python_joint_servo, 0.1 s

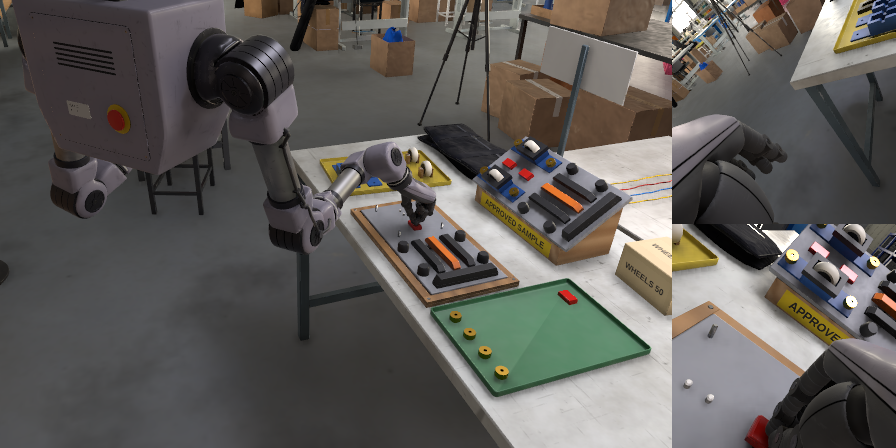R joints 13 2 86 -24 -69 45, 549 -351 44, 4 0 -100, 75 -67 3, 0, tips 15 45 123, 21 51 125, 5 45 123, -11 40 62, -27 38 57. L joints -2 9 126 7 -86 5, 444 298 132, 0 0 -100, -100 0 0, 96, tips 15 12 123, 26 -105 124, 5 -106 125, -16 -106 122, -40 -102 103. Torso joints 518. Base. Camera -691 -736 773, 77 38 -50, 45 -89 2
right.servo_j([0.221, 0.028, 1.501, -0.415, -1.209, 0.783])
right.gripper.move(0.000)
right.move_thumb(0.015, 0.045, 0.123)
right.move_index(0.021, 0.051, 0.125)
right.move_middle(0.005, 0.045, 0.123)
right.move_ring(-0.011, 0.040, 0.062)
right.move_little(-0.027, 0.038, 0.057)
left.servo_j([-0.041, 0.162, 2.195, 0.127, -1.501, 0.091])
left.gripper.move(0.096)
left.move_thumb(0.015, 0.012, 0.123)
left.move_index(0.026, -0.105, 0.124)
left.move_middle(0.005, -0.106, 0.125)
left.move_ring(-0.016, -0.106, 0.122)
left.move_little(-0.040, -0.102, 0.103)
torso.move(0.518)
base.move(0.000, 0.000, 0.000)

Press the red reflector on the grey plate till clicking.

right.servo_j([0.197, 0.020, 1.462, -0.421, -1.186, 0.796])
right.move_thumb(0.022, 0.084, 0.097)
right.move_index(0.019, 0.028, 0.113)
right.move_middle(0.005, 0.030, 0.111)
right.move_ring(-0.011, 0.040, 0.059)
right.move_little(-0.027, 0.038, 0.055)
left.servo_j([-0.049, 0.174, 2.208, 0.135, -1.508, 0.100])
torso.move(0.516)
